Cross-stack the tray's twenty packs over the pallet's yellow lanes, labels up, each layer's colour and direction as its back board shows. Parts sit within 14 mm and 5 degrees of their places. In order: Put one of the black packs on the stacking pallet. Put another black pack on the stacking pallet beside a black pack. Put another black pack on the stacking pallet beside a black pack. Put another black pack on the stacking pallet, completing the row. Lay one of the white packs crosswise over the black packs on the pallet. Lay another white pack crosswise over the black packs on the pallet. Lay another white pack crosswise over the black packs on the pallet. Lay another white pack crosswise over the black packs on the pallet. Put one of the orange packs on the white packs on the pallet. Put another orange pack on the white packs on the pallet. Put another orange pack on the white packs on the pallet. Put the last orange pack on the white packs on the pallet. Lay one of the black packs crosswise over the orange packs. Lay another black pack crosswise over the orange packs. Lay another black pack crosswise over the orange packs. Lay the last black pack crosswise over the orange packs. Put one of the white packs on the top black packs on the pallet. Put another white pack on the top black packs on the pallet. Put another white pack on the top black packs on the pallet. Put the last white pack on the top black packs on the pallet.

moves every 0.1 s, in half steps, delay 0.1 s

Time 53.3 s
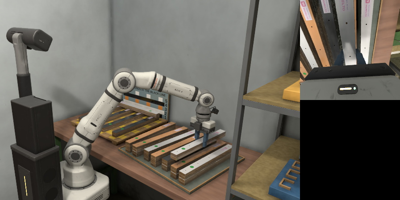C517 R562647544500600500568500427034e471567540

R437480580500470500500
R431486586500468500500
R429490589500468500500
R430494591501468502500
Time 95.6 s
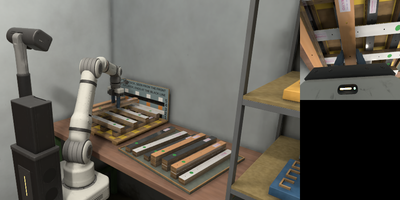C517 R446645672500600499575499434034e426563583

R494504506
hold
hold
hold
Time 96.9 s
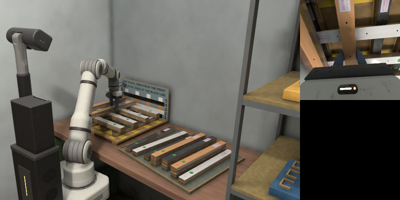C517 R443650674500600500575500434041e426565587

hold
hold
hold
hold
R499476498
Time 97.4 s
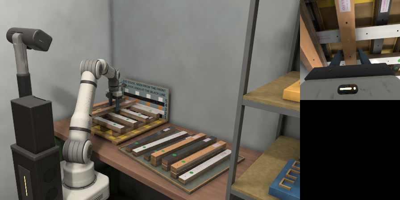C517 R443650674500600500575500434052e426565587

R501454497
R510448489
R525460475
R544472454500502500500
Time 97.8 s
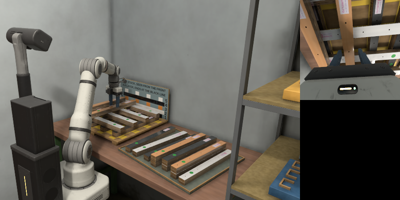C517 R444643673500600500575500434052e426564584

R562478433
R573488421500502500500
R576492417500502500500
R577496416500504500500
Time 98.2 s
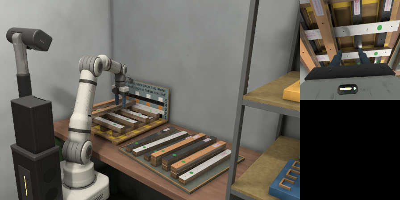C517 R457639659500600500574500433052e428559575

R577498416
R577502416
R577502416497502499500
R577502416497504499500
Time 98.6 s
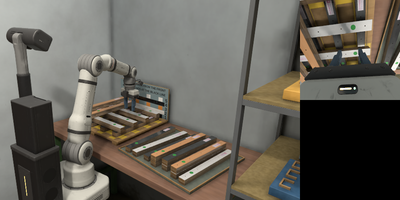C517 R473639642500600501573501432052e430556564

R577506416
R577506416500504500500
R577506416
R578508418
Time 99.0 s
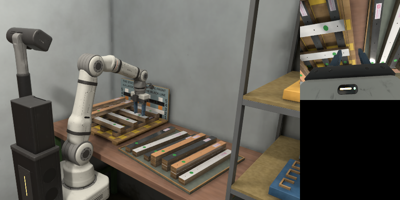C517 R488640625499600500571501430052e432554556

R578508418499502498500
R577510416499504498500
R577510416
R577512416500504500500
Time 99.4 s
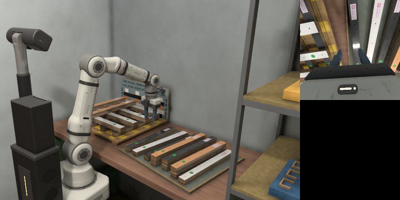C517 R502641610500600500570501429052e435554552

R578512418
R578514418
R577516419499502498500
R577518419499504498500
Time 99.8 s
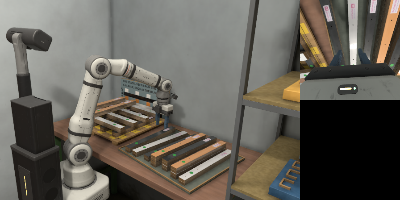C517 R518644593499600501569501428052e441555550

R576520417
R575522420
R569526426499502498500
R556528442
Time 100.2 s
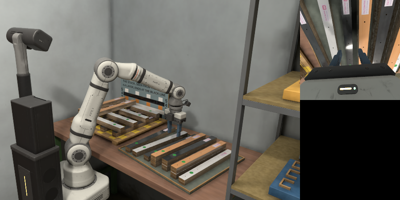C517 R535649574500600501568501426052e450558548

R538528460
R521518480500502500500
R507508493
hold
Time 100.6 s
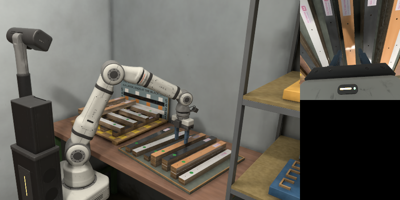C517 R542653567500600501567501425052e458560547

hold
R499518498
R499536498
R499544498
R500536500500500500460
